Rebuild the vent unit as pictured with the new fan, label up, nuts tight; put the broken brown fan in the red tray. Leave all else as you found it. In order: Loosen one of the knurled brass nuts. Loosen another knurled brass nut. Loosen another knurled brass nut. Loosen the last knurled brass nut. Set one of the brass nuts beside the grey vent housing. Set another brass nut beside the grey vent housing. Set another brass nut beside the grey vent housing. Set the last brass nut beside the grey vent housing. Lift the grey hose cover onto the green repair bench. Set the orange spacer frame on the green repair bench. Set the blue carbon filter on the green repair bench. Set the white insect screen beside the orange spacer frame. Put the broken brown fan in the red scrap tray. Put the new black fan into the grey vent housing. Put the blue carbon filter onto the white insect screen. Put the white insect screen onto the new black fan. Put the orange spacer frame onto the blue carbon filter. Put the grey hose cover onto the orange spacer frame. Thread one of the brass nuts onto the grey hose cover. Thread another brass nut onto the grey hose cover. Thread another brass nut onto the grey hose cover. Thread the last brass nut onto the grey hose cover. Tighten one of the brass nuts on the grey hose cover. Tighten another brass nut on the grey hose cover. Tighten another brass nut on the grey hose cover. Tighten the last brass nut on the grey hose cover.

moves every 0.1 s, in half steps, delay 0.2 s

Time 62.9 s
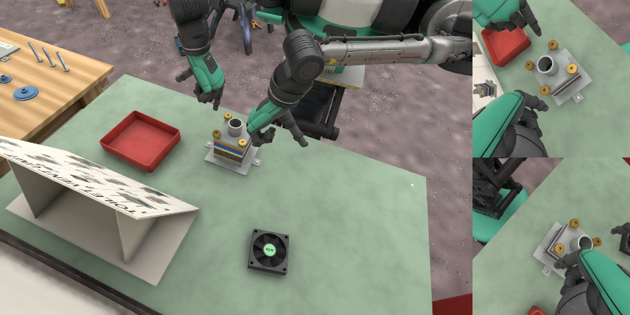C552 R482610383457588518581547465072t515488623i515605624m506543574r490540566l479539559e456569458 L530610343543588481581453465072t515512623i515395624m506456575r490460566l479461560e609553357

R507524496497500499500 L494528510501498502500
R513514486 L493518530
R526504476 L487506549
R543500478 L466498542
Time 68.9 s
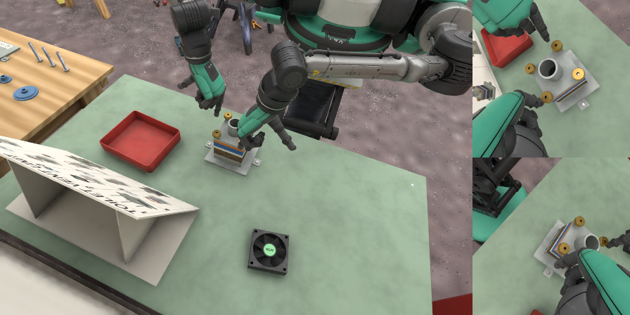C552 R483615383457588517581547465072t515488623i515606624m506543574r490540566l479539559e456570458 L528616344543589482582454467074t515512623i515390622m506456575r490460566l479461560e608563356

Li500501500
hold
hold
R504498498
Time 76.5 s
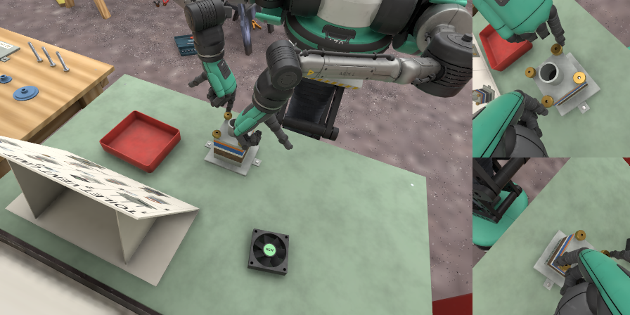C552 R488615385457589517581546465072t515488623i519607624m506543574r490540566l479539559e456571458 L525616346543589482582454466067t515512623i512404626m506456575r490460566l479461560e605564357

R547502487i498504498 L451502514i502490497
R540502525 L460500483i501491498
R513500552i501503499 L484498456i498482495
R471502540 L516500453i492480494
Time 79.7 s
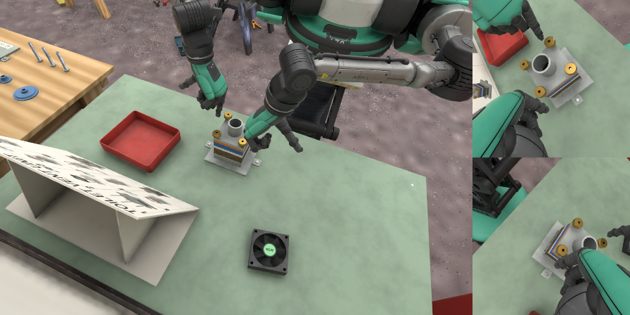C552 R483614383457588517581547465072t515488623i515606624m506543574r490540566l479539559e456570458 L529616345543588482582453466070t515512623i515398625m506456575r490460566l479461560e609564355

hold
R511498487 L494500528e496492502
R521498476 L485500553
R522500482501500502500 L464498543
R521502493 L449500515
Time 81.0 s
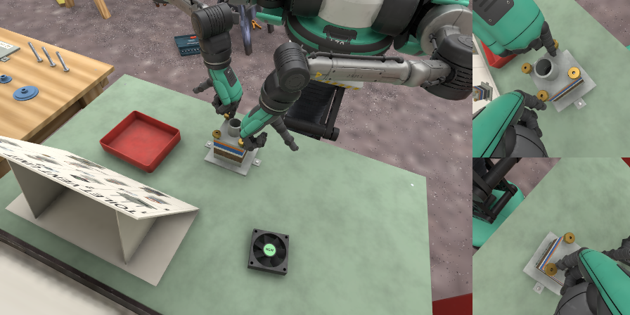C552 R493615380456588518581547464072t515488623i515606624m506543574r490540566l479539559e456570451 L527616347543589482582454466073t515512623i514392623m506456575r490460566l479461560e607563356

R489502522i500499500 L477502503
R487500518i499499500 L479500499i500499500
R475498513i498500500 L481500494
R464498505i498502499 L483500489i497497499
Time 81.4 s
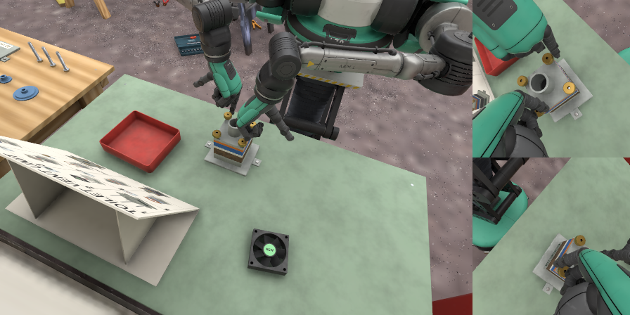C552 R491615386456588517581547465071t515488623i517605624m506543574r490540566l479539559e456570458 L524616353544588482581453466070t515512623i517398625m506456575r490460566l479461560e603563358

R462500483 L485500481
R468500465 L493500477i497502500
R481500467 L502500474i498503501
R492498475500500500500 L510500472
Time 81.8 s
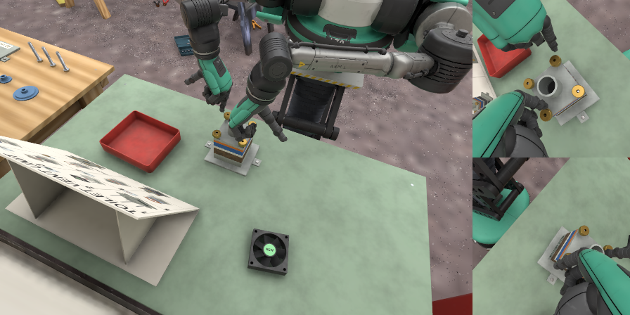C552 R485614386456588518581547465071t515488623i515604624m506543574r490540566l479539559e456570460 L520615351543588482581453466073t515512623i516392623m506456575r490460566l479461560e600563359

R493498479 L514500475
R491500478 L517500480i501501501
R488502472 L533498490i502500500
R486502469 L547500503
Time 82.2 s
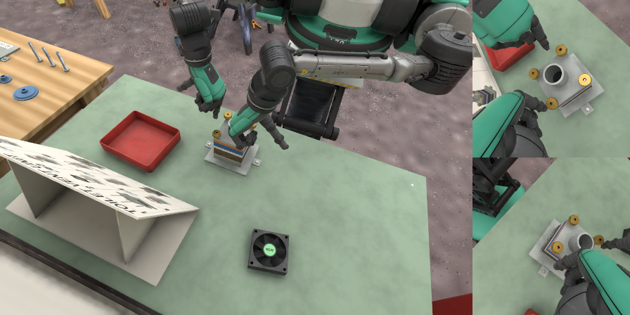C552 R482614379457588518581547465071t515488623i515603625m506543574r490540566l479539559e456571454 L522616345543588482582453466072t515512623i514395624m506456575r490460566l479461560e601564359

R488500468 L542500521e546494481
R489500470 L529500539e532492488
R488500472e503494476 L522502552e527494491
R487500475 L521502559e523496493
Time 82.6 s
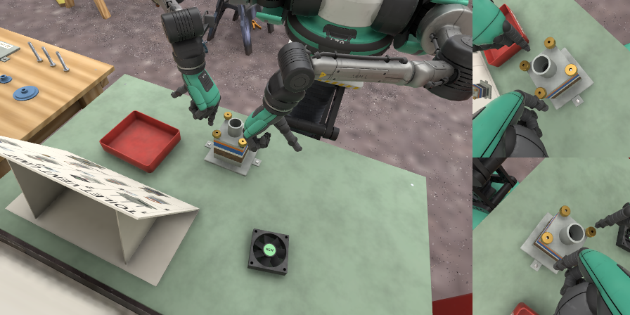C552 R479615373457588518581547465071t515488623i515603625m506543574r490540566l479539559e456571449 L529616346543588482582453466072t515512623i515395624m506456575r490460566l479461560e609563355

R491498478 L522502556e521498493
R494498483 L521502545e518498495
R495500491 L513502525
hold
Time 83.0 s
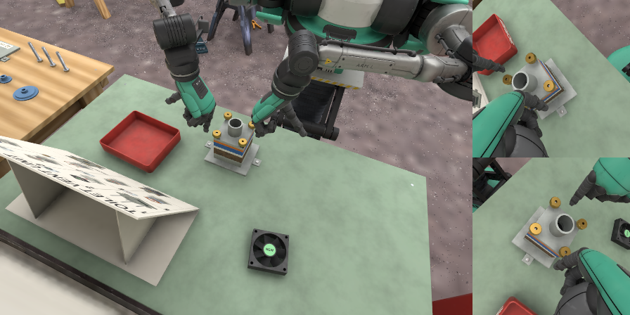C552 R477615368457588518581547465071t515488623i515603625m506543574r490540566l479539559e457570444 L534616358543588481582453466072t515512623i515394623m506456575r490460566l479461560e615562353

R500500500 L499500503
hold
hold
hold
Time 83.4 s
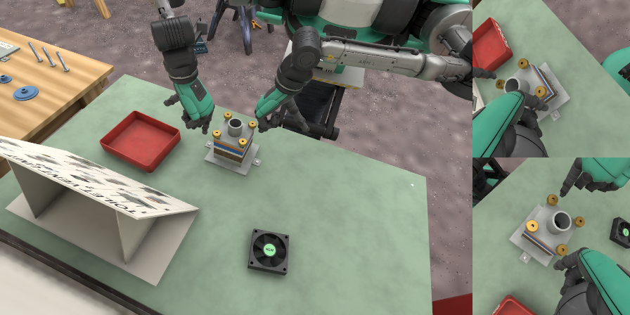C552 R476615366456588518581547465071t515488623i515603625m506543574r490540566l479539559e457570443 L535616361543588482581453466072t515512623i515394623m506456575r490460566l479461560e616562353

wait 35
R511500487 L496500527
R523500475 L486500552
R543500478 L467498544
R554500492 L450498517
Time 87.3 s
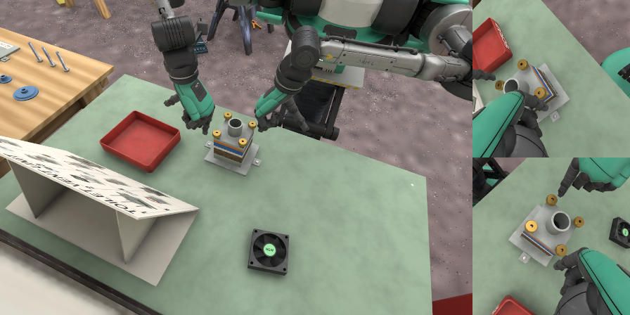C552 R478615364456588518581547465071t515488623i515603625m506543574r490540566l479539559e458570440 L535616365544588482581453466072t515512623i515394623m506456575r490460566l479461560e614562354

R541500519 L460498483
R517500545i504510497 L486498455i497492497
R479500542i506507498 L525498458i497498499e528496490
R449500519i506500501 L553500480i496504501e550494483
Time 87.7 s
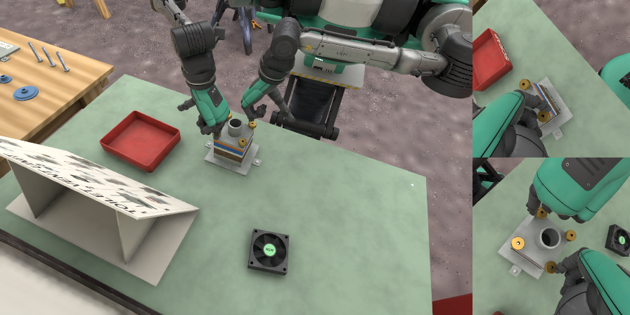C552 R486615365456588517581547464072t515488623i511606623m506543574r490540566l479539559e458571441 L527616367544588482581453465074t515512623i519391623m506456575r490460566l479461560e607563356

R456500484i501498501 L543500514i498510504e539494489
R484500456i499497501 L518502543i503515507e508496498
R525500462i497500500 L482502548i504511505e469498509
R550498488i498504498 L454498524i504500500
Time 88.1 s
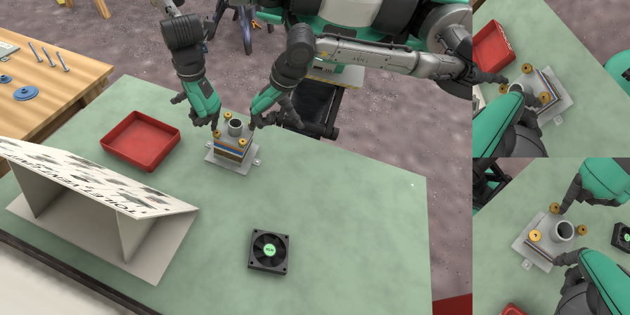C552 R479615367457588518581547465072t515488623i521606624m506543574r490540566l479539559e457571444 L533616363543589482583453468075t515512623i509388620m506456575r490460566l479461560e615562354

R542498521i497510497 L460496487i504494499
R521500545i501517495 L483494462i501483497
R481502546i505509498 L515494463i499480497
R447500520i504501500 L541500488i498481495
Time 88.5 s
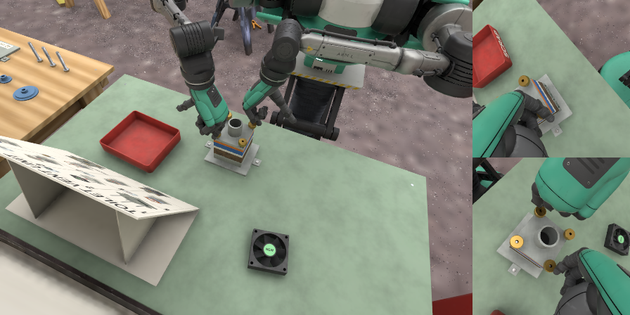C552 R486615364456588517580547464073t515488623i511608622m506543574r490540566l479539559e458571441 L528616365545588482581452466061t515512623i519417628m506456575r490460566l479461560e608562356

R456500484i502496502 L534502518i498488496
R480500456i499492504 L509500538i498495498e506492499
R518500457i494494502 L474500532i499499500e472490510
R542502472i488499500 L451502510
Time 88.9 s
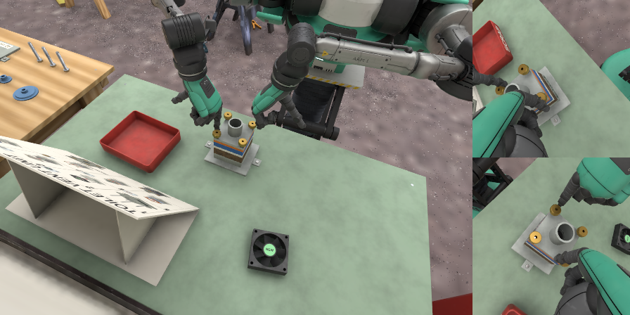C552 R480615367457588518582547466074t515488623i526610623m506543574r490540566l479539559e458571441 L534616366543588482581453466072t515512623i516395623m506456575r490460566l479461560e614562354

R541502506i491511496 L461502477
R522500534i493522494 L492498454i498499500
R491498534i494528491 L532498461
R465498516i496528490 L555498485i499503501
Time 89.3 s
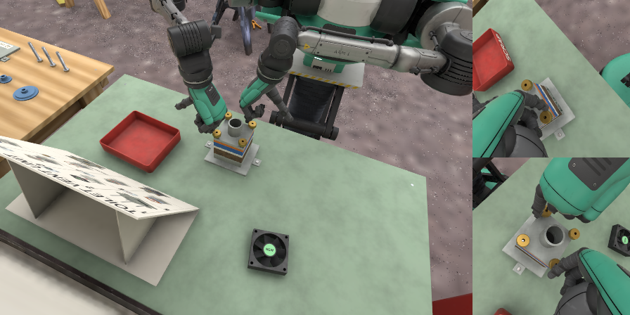C552 R484615365456588518581548465061t515488623i517584629m506543574r490540566l479539559e458571439 L526616367544588482581452466072t515512623i516394623m506456575r490460566l479461560e607562356

R470498482i498524490e501494493 L543500518
R490498455i499517492e507492465 L516500544i504506503e508492498
R526498459i500514493 L476498537i502501501e472490510
R552498482 L451498514i501499500e448496518
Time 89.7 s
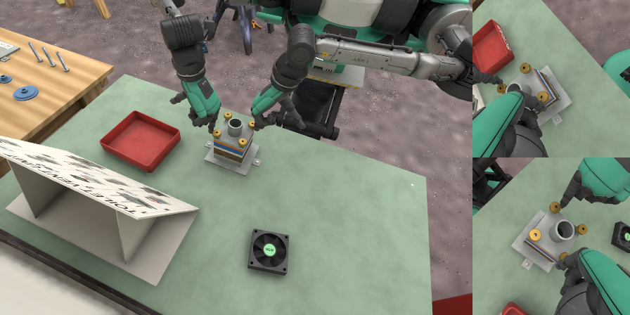C552 R479615367456588518581547465072t515488623i513606623m506543574r490540566l479539559e457571443 L534616364543588482582453467072t515512623i514394623m506456575r490460566l479461560e615563353

R539500518i503498501 L461500482i499495498e463502512
R509500543i503492504 L484500456i498491497
R472500537i502492504 L522500455i495495498
R450502512i501495502 L551502472i494502500
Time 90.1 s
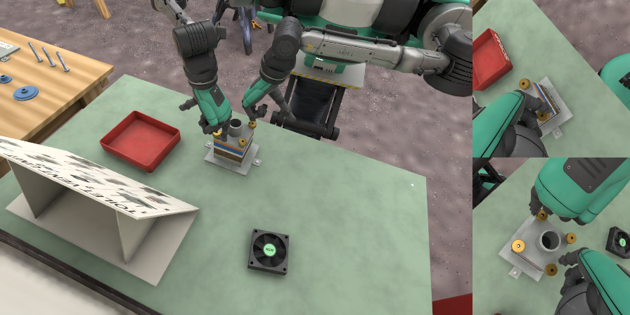C552 R486615364456588518581547465076t515488623i513614620m506543574r490540566l479539559e458570438 L528616368544588482581453465071t515512623i521397625m506456575r490460566l479461560e608562356

R461500477i499495502 L547502507i495510504
R492496454i498497501 L525504535i499518509
R530496462i499500500 L492504540i503521510
R554494490 L471504531i504525511
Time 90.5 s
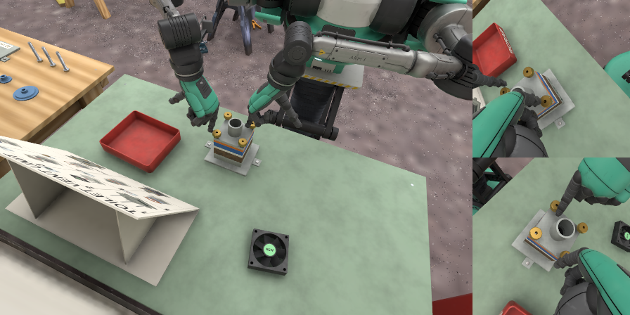C552 R478615367457588518581547465072t515488623i516606624m506543574r490540566l479539559e457571444 L532615364542589482583454467080t515512623i509379615m506456575r490460566l479461560e614562354

R542494525i500501500 L475500490i505525510e466498513
R514498545i502501500 L496500462i505519506
R475502538i503498501 L529502460i504516505
R450502517i503494503 L555502481
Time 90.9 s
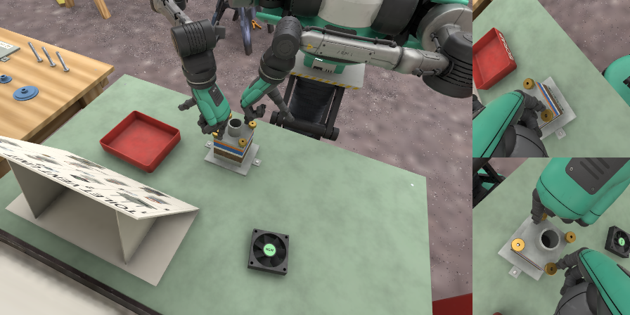C552 R486614364456588517581547464073t515488623i513608623m506543574r490540566l479539559e458571438 L527616367543589482582454467073t515512623i513393623m506456575r490460566l479461560e608562356

R458500484i500491504 L545502517
R482500457i496490504 L512500541i500492498
R516500458i492494502 L473500534i499487496
R545500479i495501499e507494474 L449500510i499488497e450494517
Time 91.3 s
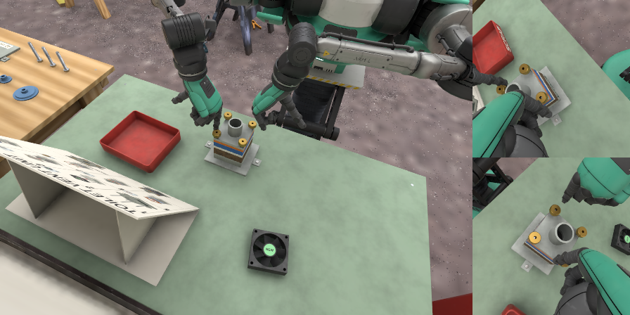C552 R480615368457588518582547466073t515488623i523607624m506543574r490540566l479539559e457571443 L534616364543589482582453466065t515512623i516409628m506456575r490460566l479461560e615562354

R541500515i497508497 L463500481
R522498543i500515496 L490498454i498490496
R493498547i503520495 L530498458i497497498
R473496525i503524493 L558496486i496501500
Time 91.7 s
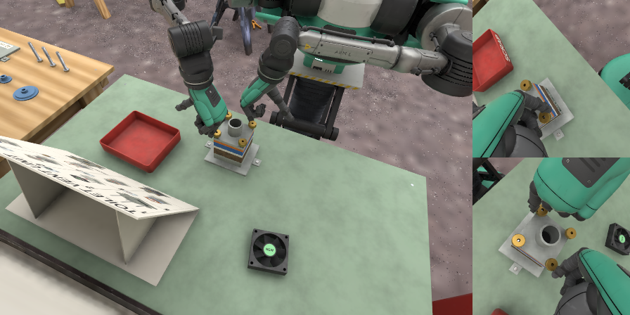C552 R483615364455588517579548462063t515488623i511589627m506543574r490540566l479539559e457571441 L526616366544588482581453465073t515512623i519392623m506456575r490460566l479461560e607562356

R472496485i503520493 L546496519i498504502
R492498459i503512495 L516500544i503508504
R525500462 L476502544i504504502e472494510
R551498485i499512495 L450500517i503499500e448494518
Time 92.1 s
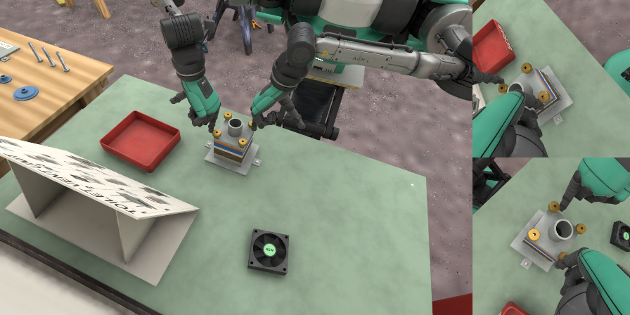C552 R479615366456588518581547464071t515488623i517605624m506543574r490540566l479539559e458571441 L534616365543588482582453467072t515512623i511394623m506456575r490460566l479461560e614562354

R546498524i501513495 L459498481i502491497
R518500552i502506497 L482496448i498482495
R473502539i500495502 L517496451i495478493
R441506508i500493503 L543498466i491476492
